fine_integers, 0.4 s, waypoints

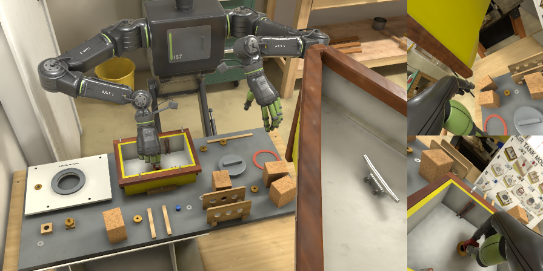R 447 -195 70, 0 0 -100, 100 1 0, 0, tips 16 37 124, 16 57 126, 6 45 62, -10 43 56, -22 42 50. L 495 137 252, 1 0 -100, -95 -32 -1, 96, tips 15 12 123, 21 -106 124, 4 -106 125, -13 -107 122, -28 -104 102. Base. Camera 1369 -256 1095, -69 17 -70, 23 97 1
44746,-19538,7043,22066,22351,46,0,1620,3662,12418,1637,5702,12566,648,4492,6240,-1005,4338,5551,-2204,4171,5044,49497,13669,25239,-25530,18226,-159,9600,1507,1198,12309,2109,-10564,12424,399,-10618,12530,-1253,-10690,12154,-2813,-10437,10222,0,0,0

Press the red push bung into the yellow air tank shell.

44754,-19458,5868,22108,22294,90,92,1979,6463,11118,2090,2951,11189,646,4491,6226,-1035,4276,5575,-2165,4172,5037,49481,13635,25255,-25525,18225,-157,9600,1507,1198,12309,2109,-10564,12424,399,-10618,12530,-1253,-10690,12154,-2813,-10437,10222,-14,0,6
